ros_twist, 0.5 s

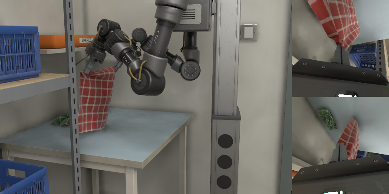R 425 -131 1068, 56 20 -80, -82 27 -51, 2. L 474 117 1087, 54 -10 -84, -47 78 -40, 2. Base. Camera -78 1489 1236, 21 -96 -18, -98 -21 -1

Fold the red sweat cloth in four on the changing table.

right_twist: {linear: {x: -0.004, y: -0.007, z: 0.016}, angular: {x: -0.03, y: 0.01, z: 0.00}}
right_gripper: {position: 0.003}
left_twist: {linear: {x: -0.004, y: 0.007, z: -0.006}, angular: {x: 0.02, y: 0.03, z: -0.03}}
left_gripper: {position: 0.003}
cmd_vel: {linear: {x: 0.000, y: 0.000}, angular: {z: 0.000}}
